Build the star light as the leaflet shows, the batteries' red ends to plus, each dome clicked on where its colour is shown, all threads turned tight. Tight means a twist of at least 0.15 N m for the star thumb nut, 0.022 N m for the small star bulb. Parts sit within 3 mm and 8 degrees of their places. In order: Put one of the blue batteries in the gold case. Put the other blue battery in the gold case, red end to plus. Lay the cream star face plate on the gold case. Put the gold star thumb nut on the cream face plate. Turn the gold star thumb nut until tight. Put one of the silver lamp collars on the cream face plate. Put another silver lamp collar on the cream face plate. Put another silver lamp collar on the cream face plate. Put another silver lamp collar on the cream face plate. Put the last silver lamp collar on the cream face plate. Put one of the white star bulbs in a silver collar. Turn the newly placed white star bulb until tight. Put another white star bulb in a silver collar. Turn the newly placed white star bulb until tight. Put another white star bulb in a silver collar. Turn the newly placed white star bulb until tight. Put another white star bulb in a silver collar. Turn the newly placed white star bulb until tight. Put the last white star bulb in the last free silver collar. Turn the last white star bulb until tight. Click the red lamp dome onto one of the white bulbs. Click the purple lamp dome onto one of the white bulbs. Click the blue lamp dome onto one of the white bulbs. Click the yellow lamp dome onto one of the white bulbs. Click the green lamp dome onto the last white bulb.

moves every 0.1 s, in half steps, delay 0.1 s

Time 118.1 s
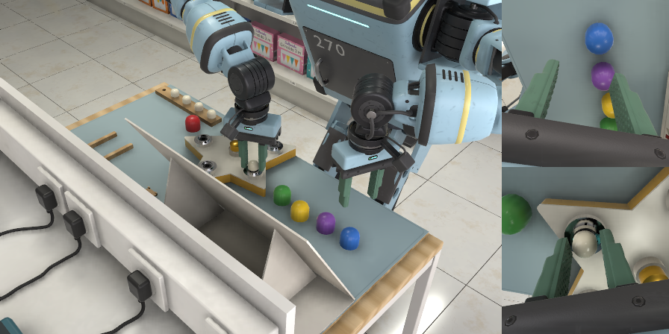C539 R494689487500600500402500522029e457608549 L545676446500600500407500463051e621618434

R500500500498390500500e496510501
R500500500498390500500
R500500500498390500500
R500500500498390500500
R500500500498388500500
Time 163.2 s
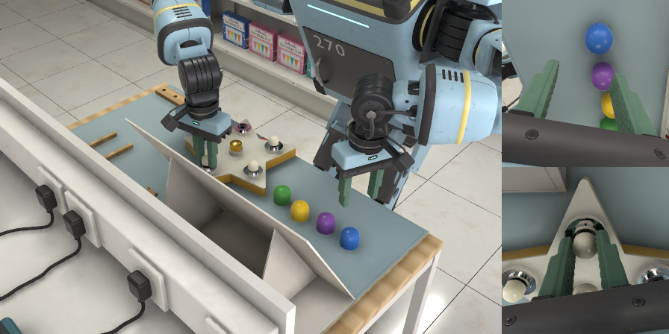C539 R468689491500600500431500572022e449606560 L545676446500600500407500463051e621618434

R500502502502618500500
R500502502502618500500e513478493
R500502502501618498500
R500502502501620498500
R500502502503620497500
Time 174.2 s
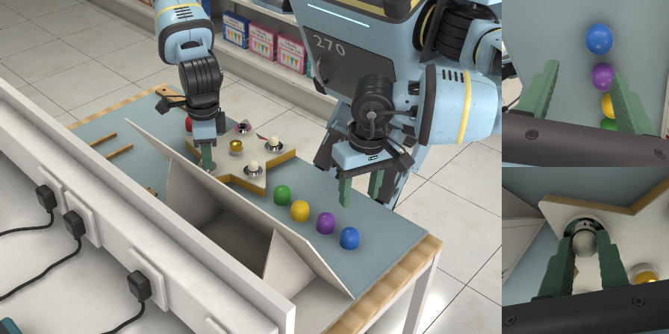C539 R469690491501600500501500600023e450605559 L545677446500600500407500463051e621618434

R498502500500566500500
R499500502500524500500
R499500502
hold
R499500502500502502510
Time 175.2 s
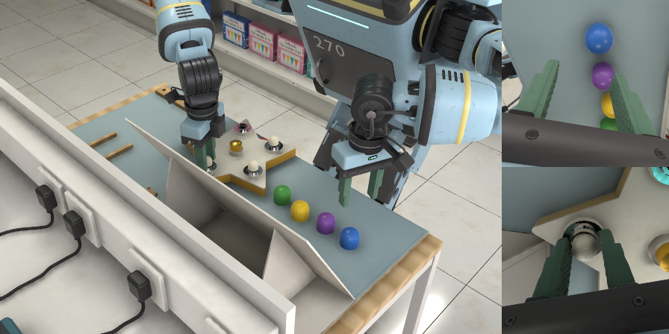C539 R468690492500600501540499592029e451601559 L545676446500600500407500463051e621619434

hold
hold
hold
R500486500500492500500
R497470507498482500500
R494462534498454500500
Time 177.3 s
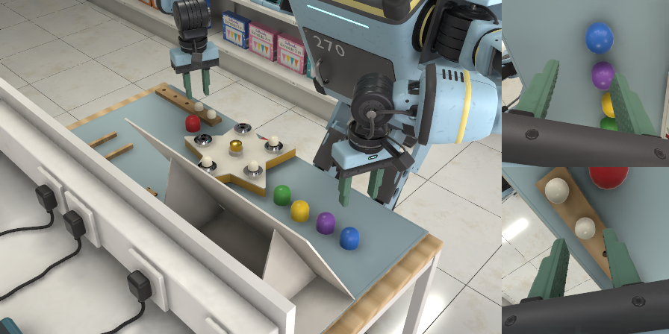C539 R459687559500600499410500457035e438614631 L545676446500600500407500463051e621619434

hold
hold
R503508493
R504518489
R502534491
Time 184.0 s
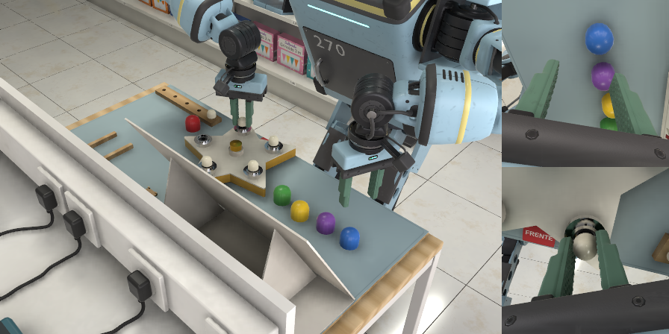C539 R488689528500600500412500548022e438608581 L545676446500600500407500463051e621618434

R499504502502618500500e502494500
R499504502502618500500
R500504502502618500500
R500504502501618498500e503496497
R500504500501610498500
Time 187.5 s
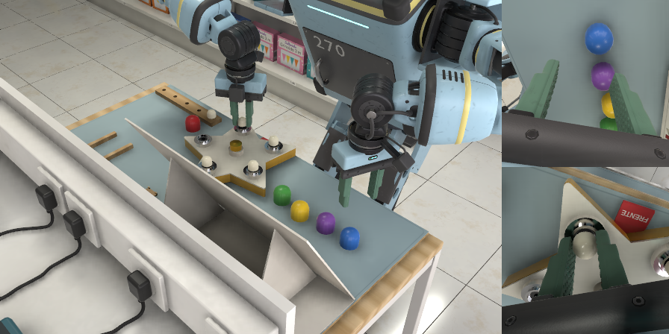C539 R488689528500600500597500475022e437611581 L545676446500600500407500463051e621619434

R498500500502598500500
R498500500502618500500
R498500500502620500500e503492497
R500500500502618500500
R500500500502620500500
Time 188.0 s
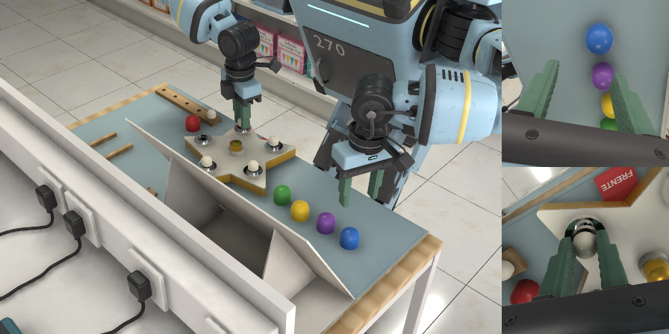C539 R488689528500600500539500408022e438610581 L545676446500600500407500463051e621618434

R500500500502620500500
R500500500502620500500e501496498
R500500500502620500500
R500500500502618500500e500496500
R500500500502618500500
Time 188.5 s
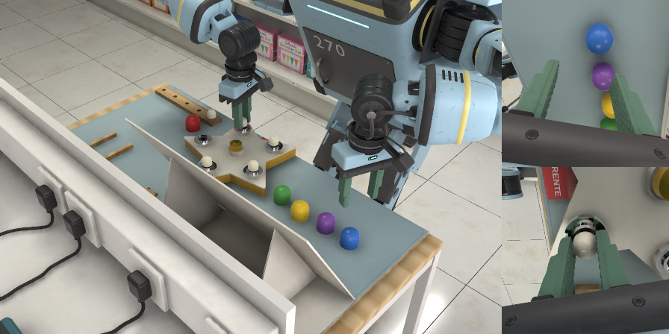C539 R488689528500600500427500432022e438609581 L545676446500600500407500463051e621619434

R500500500502618500500e500494500
R500500500502620500500
R500500500502620500500e500494500
R500500500502620500500
R498500500502618500500e500494500
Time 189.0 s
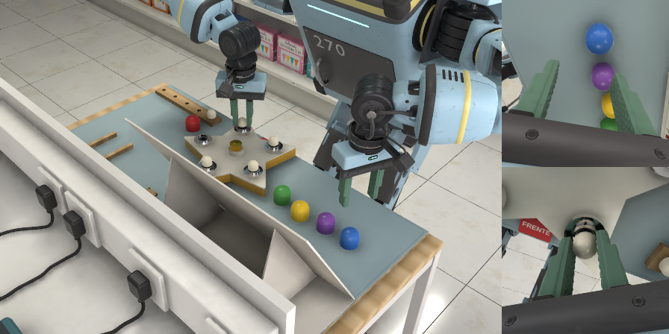C539 R488689528500600500403500525022e438609581 L545676446500600500407500463051e621618434

R498500500502618500500
R498500500502620500500e500494500
R498500500500620500500
R498500500500620500500
R498500500502620500500e501496498
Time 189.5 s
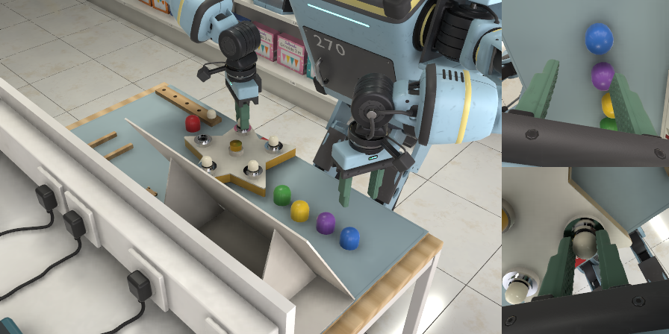C539 R488689528500600500480500598022e438608581 L545676446500600500407500463051e621618434

R498500500502610500500
R498500500502570500500
R498500500500518500510
R498500500500456500507e498498500
R498500500500406500500
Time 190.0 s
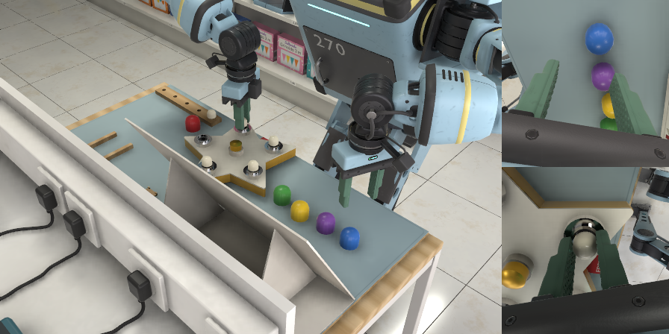C539 R488689528500600500529500596029e438607581 L545677446500600500407500463051e621618434

R500500500500384500500e500502498
R500500500498380500500
R500500500498380500500e500500500
R500500502498382500500
R500500500498382500500
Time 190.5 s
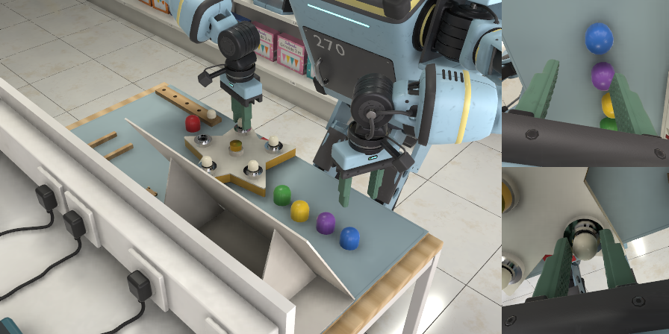C539 R488689528500600500428500570029e438608581 L545676446500600500407500463051e621618434

R500500500498380500500e500502500
R500500500498380500500
R500500500498380500500
R500500500498380500500e500502500
R500500500499382502500
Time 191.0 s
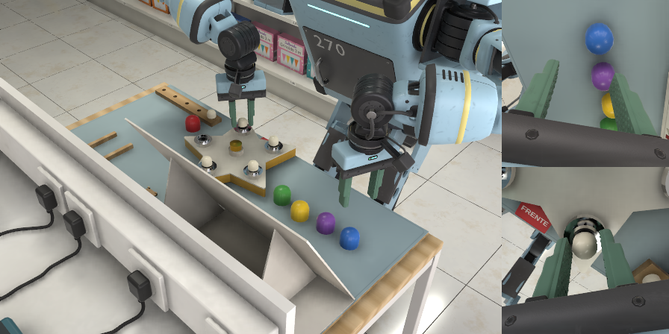C539 R488689528501600500403501477029e438609581 L545676446500600500407500463051e621618434

R500500500499380502500
R500500500500380500500e501500498
R500500500500380500500
R500500500498382500500
R500500500498382500500e499502502
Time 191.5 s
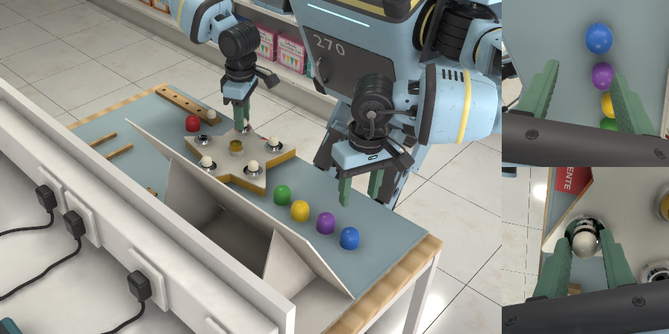C539 R488689528500600500488500401029e438610581 L545677446500600500407500463051e621618434

R500500500498380500500
R500500500500380500500
R500500500500382500500e501500498
R500500500498380500500
R500500500498388500489
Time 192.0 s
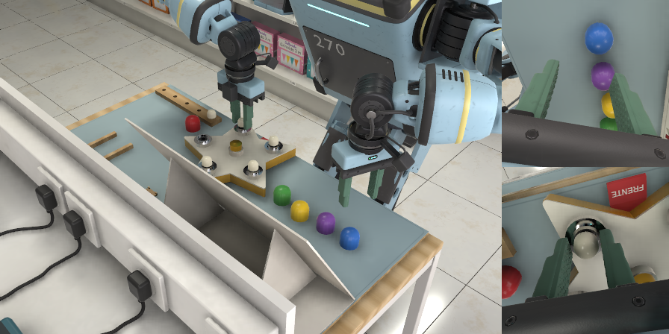C539 R488689528500600500577500436029e438610581 L545676446500600500407500463051e621618434

R500500500500430500500
R500500498500476500500
hold
hold
R498500500500500500500
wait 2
R498500500500550500500e502490500
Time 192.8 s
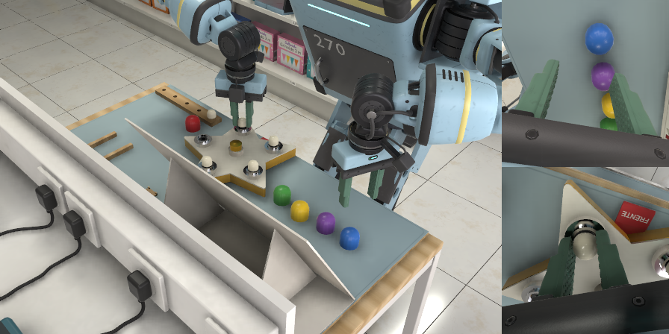C539 R488689528500600500597500474022e437611582 L545676446500600500407500463051e621618434

R498500500500600500500
R498500500502618500500
R498500500502620500500e500496500
R498500500502622500500
R498500500502622500500
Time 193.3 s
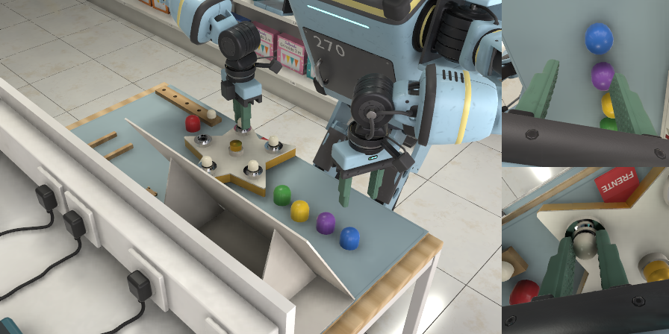C539 R488689528500600500540500408022e438610581 L545677446500600500407500463051e621619434

R498500500502620500500e503494497
R498500500502622500500
R498500500502622500500
R498500500502620500500e500496500
R498500500502620500500
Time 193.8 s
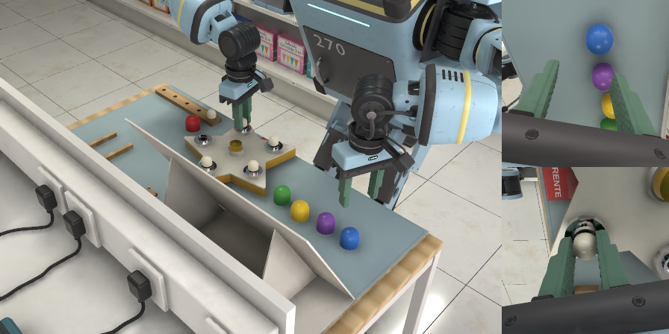C539 R488689528500600500427500432022e438609581 L545677446500600500407500463051e621618434

R498500500502620500500
R498500500502620500500e500492500
R499500502502620500500
R499500502502618500500
R499500502502618500500e500496500
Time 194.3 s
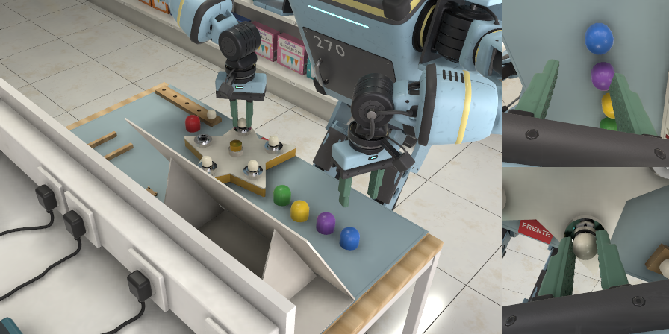C539 R488689528500600500406500535022e438609581 L545676446500600500407500463051e621619434

R500500500502620500500
R500500500501620498500e501496498
R500500500501620498500
R500500500501618498500
R500500500502618500500e501496498
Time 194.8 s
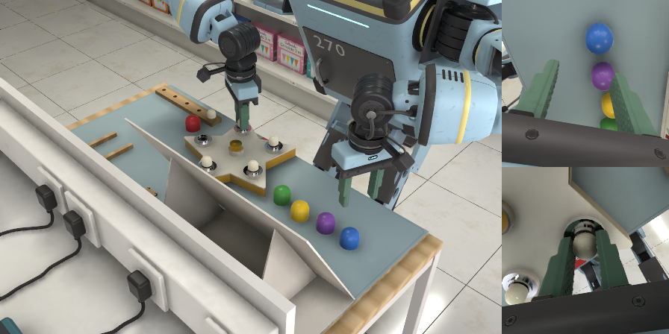C539 R488690528500600500490500600022e438608581 L545676446500600500407500463051e621619434

R500500500502612500500
R500500500502570500500
R500500500500518500510
R500500500500458500507e498498500
R500500500500414500500
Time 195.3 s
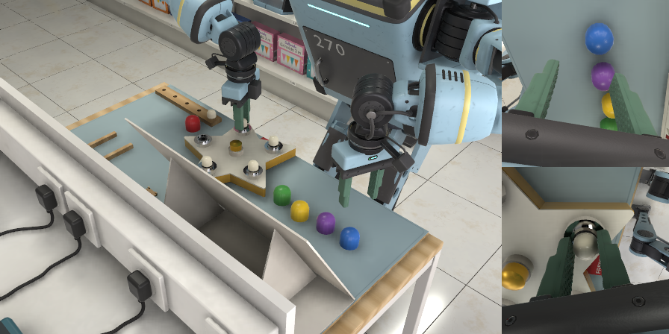C539 R488690528500600500537500593031e438608581 L545677446500600500407500463051e621618434

R500500500500392500500e498500500
R500500500500388500500
R500500500498390500500e500500500
R500500500498390500500
R500500502498388500500
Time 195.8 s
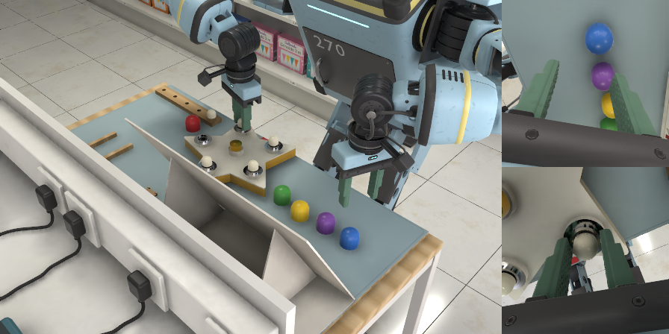C539 R488690528500600500434500576029e438608581 L545676446500600500407500463051e621619434

R500500500498388500500e500500500
R500500500498388500500
R500498500500390500500
R500500500500390500500e501502498
R500500500498388500500
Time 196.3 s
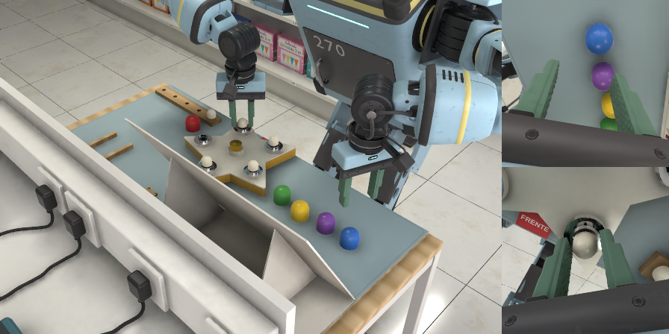C539 R488689528500600501402500482029e438609581 L545676446500600500407500463051e621618434

R500500500498388500500
R500502500498388500500e501502498
R500500500498390500500
R500500500498390500500
R498498500498390500500e502502500
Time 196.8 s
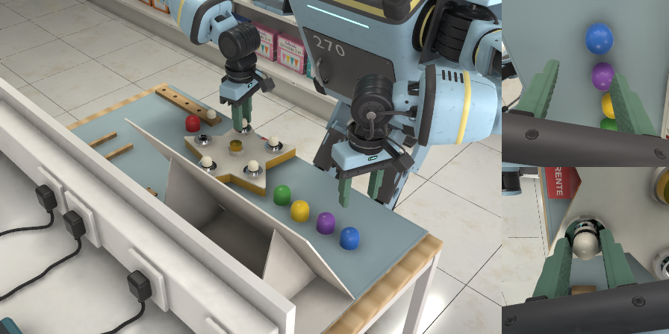C539 R488689528500600500466500406029e438610581 L545676446500600500407500463051e621619434

R498500500500390500500
R500500500500388500500e501498498
R500500500498388500500
R500500500498390500500
R500500500498390500500e500502500
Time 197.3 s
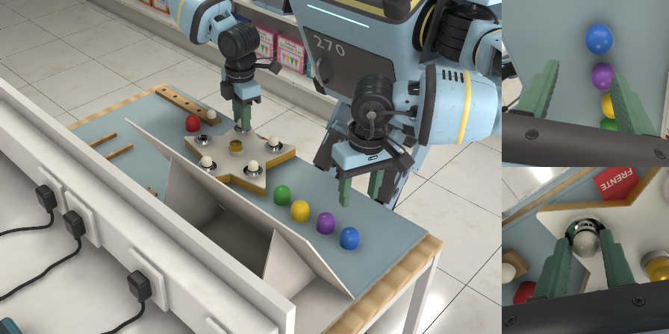C539 R488689528500600500555500417029e438610581 L545676446500600500407500463051e621618434

R500500500498390500500
R502500500500396502489e501496496
R500500500500434502500
hold
hold
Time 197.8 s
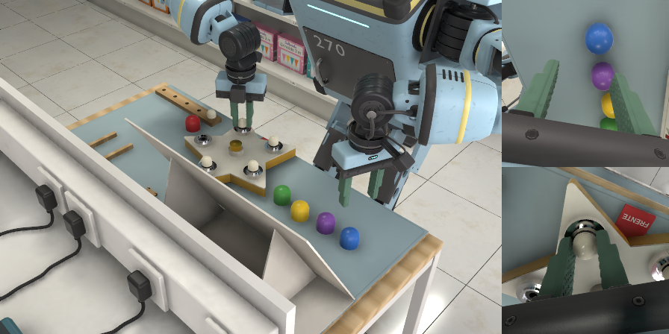C539 R488689528500600500598500482022e438610581 L545676446500600500407500463051e621618434

hold
R500500500500500500495
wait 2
R498500500500546500500
R498500500500592500500e502498500
R498500500502608500500
R498500500502610500500
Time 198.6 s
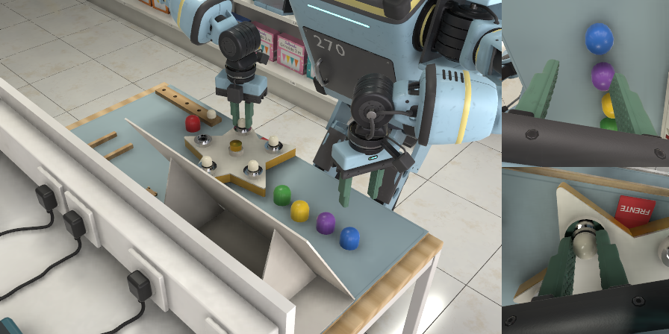C539 R488689528500600500588500452022e438610581 L545676446500600500407500463051e621618434

R498500500500610500500e499498502
R498500500500610500500
R498500500502610500500e500498500
R498500500502610500500
R498500500502610500500e503494497
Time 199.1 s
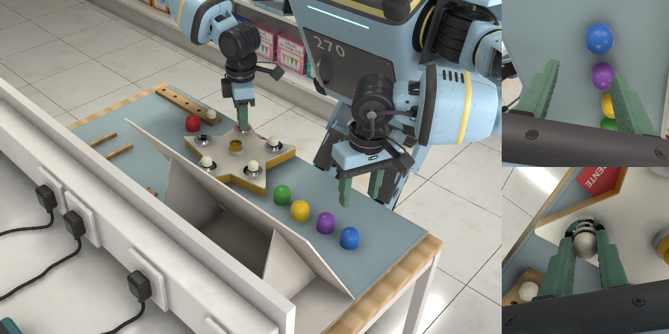C539 R488690528500600500505500400022e438610581 L545676446499600500407500463051e621619434

R498500500502612500500
R498500500502610500500
R498500500502610500500e500496500
R498500500502610500500
R498500500502610500500
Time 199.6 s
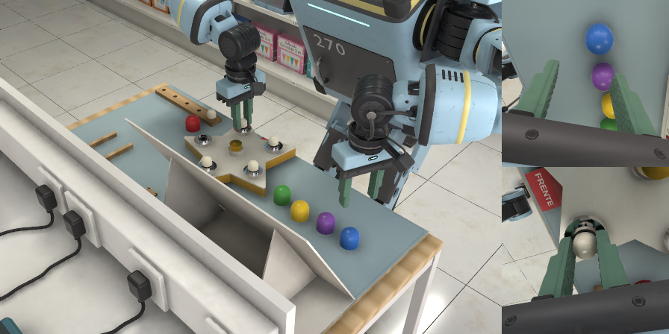C539 R488690528500600500412500453022e438609581 L545677446500600500407500463051e621619434

R498500500502610500500e500494500
R498500500502610500500
R500500500502608500500
R500500500502608500500e500498500
R500500500502610500500
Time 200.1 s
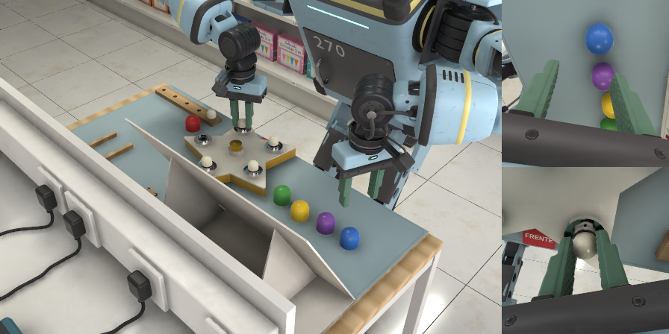C539 R488690528500600500414500551022e438609581 L545676446500600500407500463051e621619434

R500500500502610500500e500494500
R500502502502610500505
R500500500500604500504
R500500500500566500500
R500500500500526498500
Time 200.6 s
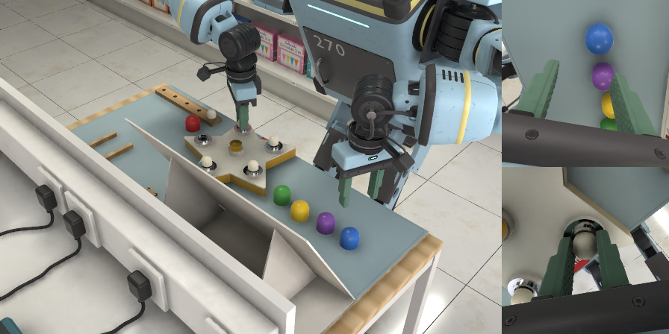C539 R488690528500600500486499599023e438609580 L545677446500600500407500463051e621618434

hold
hold
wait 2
R500500500500500500510
R500500500500500500507
hold
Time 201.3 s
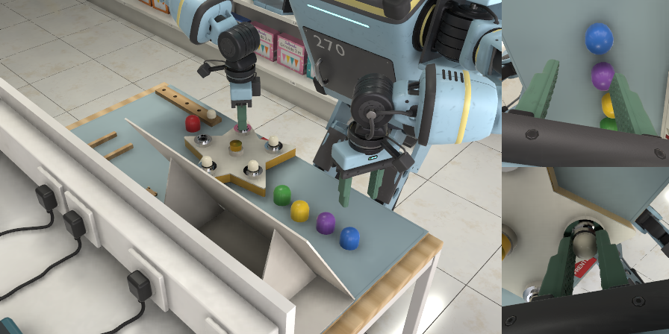C539 R488690528500600501496500600032e438609581 L545676446500600500407500463051e621618434

hold
hold
hold
R500486500500492500500e500486502
R497470503500478500500e504478509
R484458518499448502500e496474536
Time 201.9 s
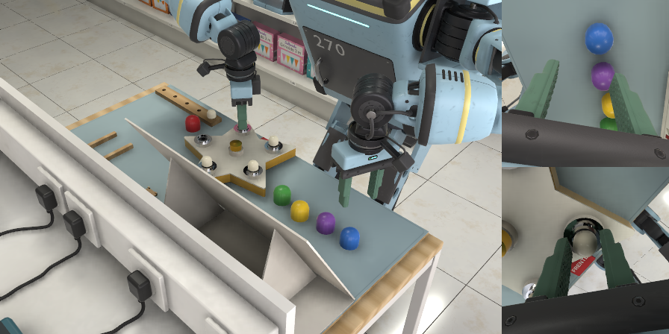C539 R488688528500600500492500600029e438608581 L545676446500600500407500463051e621618434

R467458536498420500503e488486564
R454476550498408500500e484500582
R448504557500406500500e483516586
R446520558500406502500e485524588
R446524558500406502500e490530589
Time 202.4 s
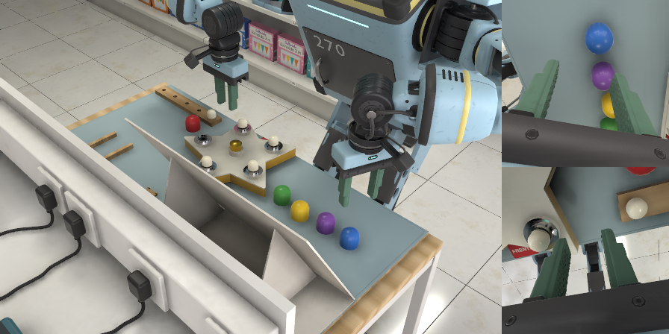C539 R477682540500600500426500567032e435606598 L545676446500600500407500463051e621619434

R453522552500416502500e494528581
R466516539500438500500e501516557
R479512523500460500503
R490504509
R499500502500496500500
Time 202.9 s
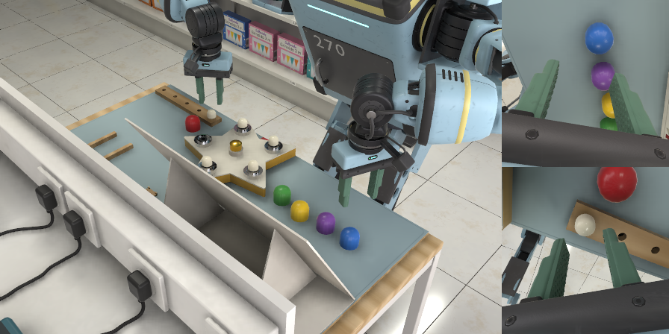C539 R468687550500600500401500514035e434612617 L545676446500600500407500463051e621619434

hold
hold
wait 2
R499510496
R500522492
R500536492
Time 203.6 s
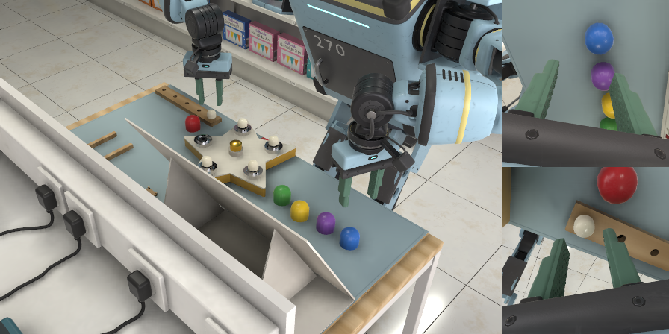C539 R468688550500600500401500515035e434612616 L545676446500600500407500463051e621618434

R499544496
R500536500
R500524502
R500512502
hold
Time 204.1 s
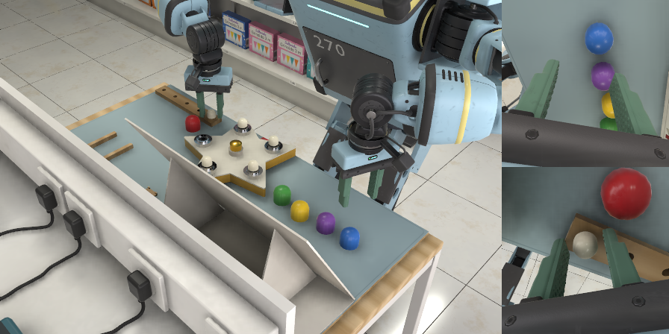C539 R468697549500600500401500514035e433617613 L545676446500600500407500463051e621619434

hold
R500500500500500500483
hold
hold
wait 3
R500486498500494500500
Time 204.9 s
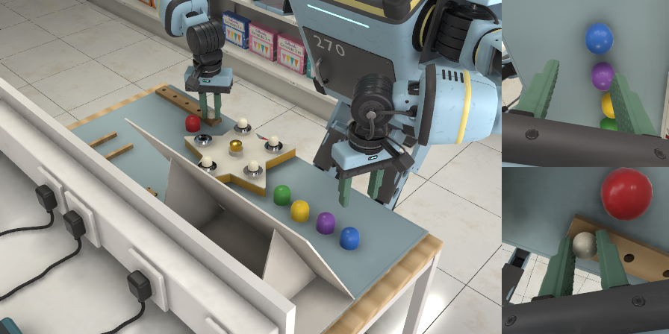C539 R468697549500600500401500515022e433617613 L545676446500600500407500463051e621619434

R500472498500484500500
R498468492500452500500e503474495
R498470484498420500500
R498474474498400500500
R497478468500392502500e500486473
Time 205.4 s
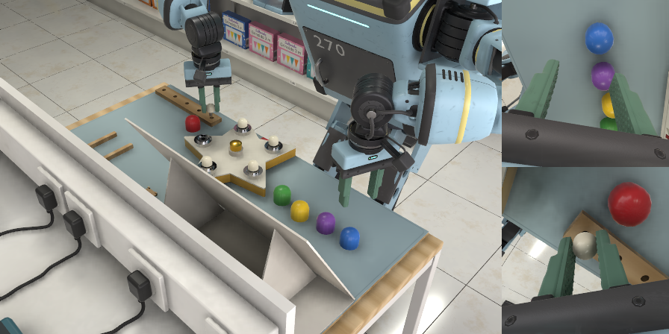C539 R468690547500600500404500471022e434613612 L545676446500600500407500463051e621618434

R498482464500390502500e500486465
R497484462498388500500e503486467
R497490462498388500500e501490469
R497490462498388500500
R497492460500388500500
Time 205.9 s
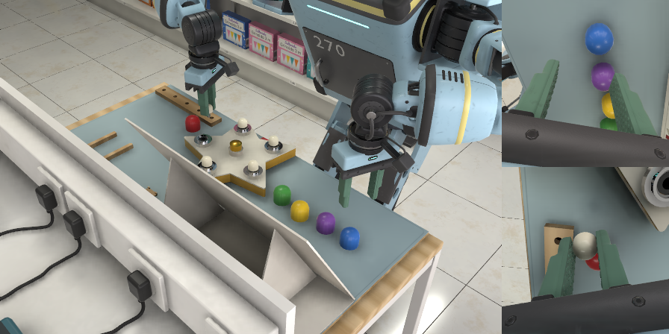C539 R467686537500600500476500403022e434610603 L545676446500600500407500463051e621618434

R497494460500388500500e502502463
R497492460498388500500e504498464
R497492460498388500500e504498466
R497492460499388502500e504500464
R495492460499390502500e505502470
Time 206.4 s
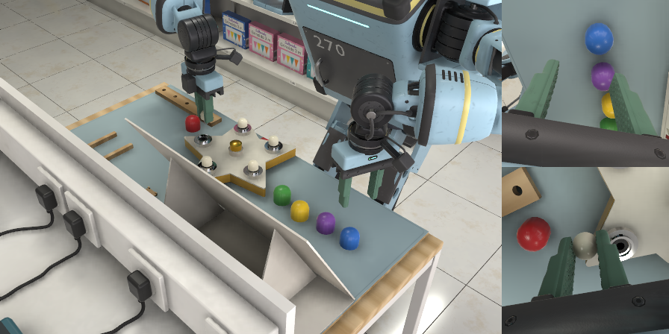C539 R466684526500600501572500430022e435610593 L545677446500600500407500463051e621619434

R495492462498394500500e505502470
R498494466498404500500
R498496474498428500500
R498496484500454502500
R499500494500476502500
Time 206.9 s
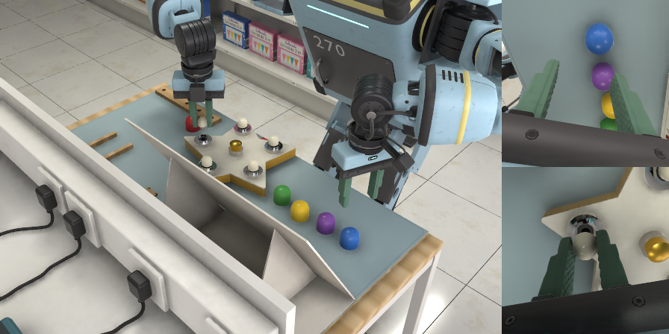C539 R465682517500600500600500506022e436611587 L545677446500600500407500463051e621619434

R501500498500492500500
R500500500
hold
R500502500
R500508500
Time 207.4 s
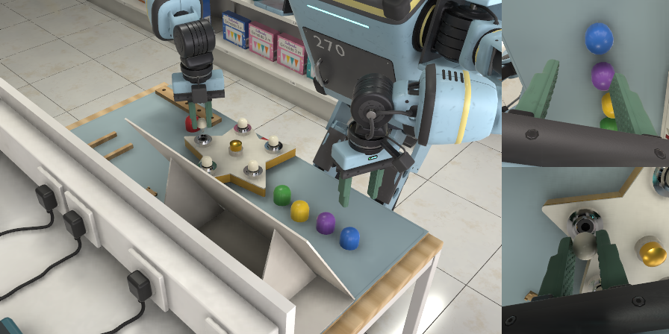C539 R465682517500600500599500513022e436611586 L545676446500600500407500463051e621619434

R502516500
R502524500
R500528498
R500526498
R500518500
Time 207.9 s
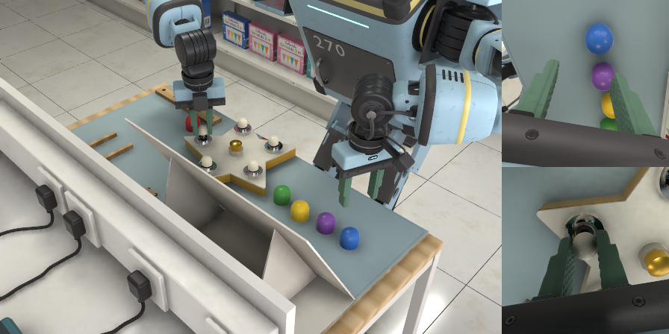C539 R465688516500600500599500513022e436614585 L545676446500600500407500463051e621619434

R500508500
hold
hold
R500504500500548498500e500494502
R500504500500596498500
R500504500502614500500
